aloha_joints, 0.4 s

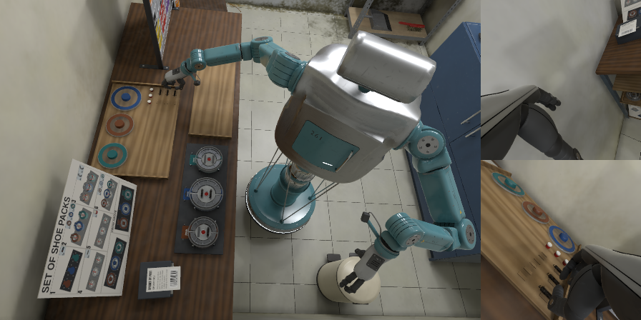R joints -51 29 58 87 53 -35 8, 77 -728 43, 6 -9 -99, 55 -83 11, 5, tips 18 33 106, 18 62 108, 6 44 74. L joints 49 53 -35 129 47 -97 51, 445 251 270, 0 0 -100, -100 0 0, 96, tips 15 12 123, 21 -106 124, 4 -106 125. Torso joints 410. Base. Camera 724 -82 1176, -40 -14 -90, -52 85 9
[0.848, 0.919, -0.612, 2.257, 0.820, -1.693, 0.894, 1.00, 0.015, 0.012, 0.123, 0.021, -0.106, 0.124, 0.004, -0.106, 0.125, -0.882, 0.502, 1.012, 1.526, 0.925, -0.605, 0.144, 0.05, 0.018, 0.033, 0.106, 0.018, 0.062, 0.108, 0.006, 0.044, 0.074, 0.410, 0.000, 0.000, 0.000]

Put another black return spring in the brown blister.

[0.848, 0.919, -0.612, 2.258, 0.821, -1.693, 0.894, 1.00, 0.015, 0.012, 0.123, 0.021, -0.106, 0.124, 0.004, -0.106, 0.125, -0.778, 0.462, 0.967, 1.467, 0.787, -0.582, 0.210, 0.05, 0.018, 0.033, 0.106, 0.018, 0.062, 0.108, 0.006, 0.044, 0.074, 0.410, 0.000, 0.000, 0.000]
